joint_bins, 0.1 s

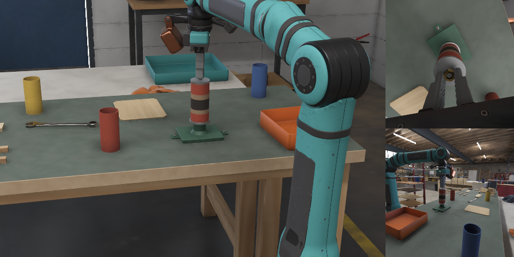R joints -24 -9 95 0 93 -59, 523 205 1086, 0 0 -100, -99 12 0, 16. Camera -1025 277 1537, 93 -3 -37, -3 -100 1

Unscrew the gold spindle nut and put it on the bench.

128 128 128 128 128 87 0
